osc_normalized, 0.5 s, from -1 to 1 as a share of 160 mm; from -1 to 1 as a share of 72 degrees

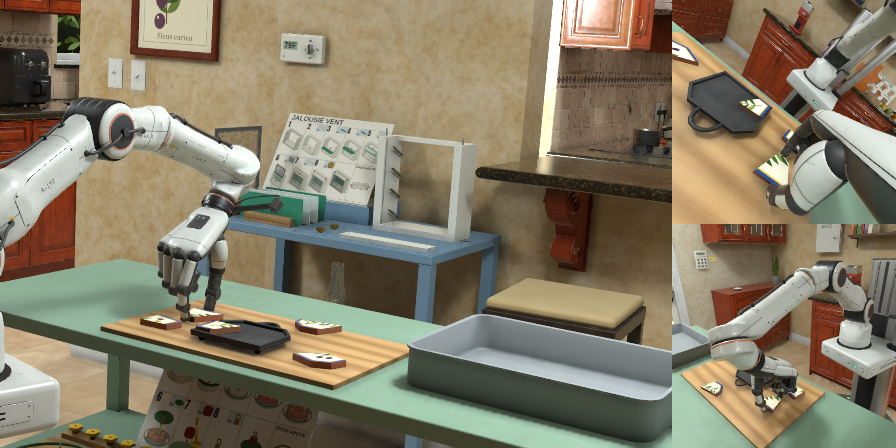R 617 144 31, -1 0 -100, -95 -30 1, 34, tips 21 27 177, 21 103 178, 9 62 105, -14 57 94, -30 56 85. Base. Camera -643 -1550 569, 68 71 -17, 73 -68 6

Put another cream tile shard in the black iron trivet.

[0.002, -0.001, 0.061, 0.000, 0.000, 0.000, 0.76, 0.008, 0.104, -0.020, 0.013, -0.107, -0.021, 0.000, -0.004, -0.041, -0.001, 0.000, -0.034, 0.007, 0.003, -0.034, 0.000, 0.000, 0.000]
